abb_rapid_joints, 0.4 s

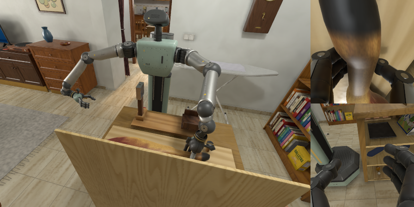R joints 72 69 -136 50 -25 101 96, 352 -513 4, -2 95 -31, 100 2 -1, 76, tips 0 -48 145, 23 46 146, 0 46 147, -23 46 147. L joints 98 32 -125 50 -55 31 -62, 718 346 55, 15 -19 -97, 99 2 15, 22, tips 0 20 144, 23 -16 146, 0 -19 146, -23 -24 147. Torso joints 672. Base. Camera 1208 254 746, -79 -17 -59, -24 97 4
T_ROB_R: MoveAbsJ [71.9,69.4,-135.5,50.1,-25.5,100.5,95.8], vmax, fine, tool0;
T_ROB_R: g_MoveTo 76.1;
T_ROB_R: Set_thumb [0.0,-47.9,144.9];
T_ROB_R: Set_index [23.0,45.9,146.4];
T_ROB_R: Set_middle [0.0,45.9,146.8];
T_ROB_R: Set_ring [-23.0,45.8,146.9];
T_ROB_L: MoveAbsJ [97.5,31.9,-125.0,50.1,-54.7,31.1,-62.4], vmax, fine, tool0;
T_ROB_L: g_MoveTo 21.9;
T_ROB_L: Set_thumb [0.0,20.1,143.5];
T_ROB_L: Set_index [23.0,-16.0,145.9];
T_ROB_L: Set_middle [0.0,-19.5,146.0];
T_ROB_L: Set_ring [-23.0,-23.7,146.7];
Set_torso [672.3];
Set_base [0.0,0.0,0.0];

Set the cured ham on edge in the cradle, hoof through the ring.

T_ROB_R: MoveAbsJ [77.7,75.6,-136.3,61.0,-25.4,94.8,91.6], vmax, fine, tool0;
T_ROB_R: g_MoveTo 76.9;
T_ROB_R: Set_thumb [0.0,-48.0,144.9];
T_ROB_R: Set_index [23.0,46.0,146.3];
T_ROB_R: Set_middle [0.0,46.3,146.8];
T_ROB_R: Set_ring [-23.0,46.0,146.9];
T_ROB_L: MoveAbsJ [99.5,33.7,-124.0,54.7,-56.2,27.6,-60.4], vmax, fine, tool0;
T_ROB_L: g_MoveTo 3.0;
T_ROB_L: Set_thumb [0.0,-3.0,133.8];
T_ROB_L: Set_index [23.0,-4.9,141.8];
T_ROB_L: Set_middle [0.0,-5.3,141.8];
T_ROB_L: Set_ring [-23.0,-5.7,141.7];
